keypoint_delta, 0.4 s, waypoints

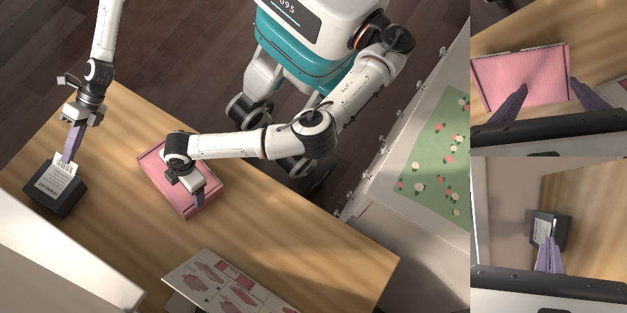R -424 1235 513, -41 64 -65, 34 77 54, 0. L -101 1261 437, 0 100 -2, 64 -2 -77, 99. Base. Camera 1338, 2 92 39, 100 -2 0

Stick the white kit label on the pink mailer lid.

R518435490502504502499497497 L497471489466501527515497466 B500500500
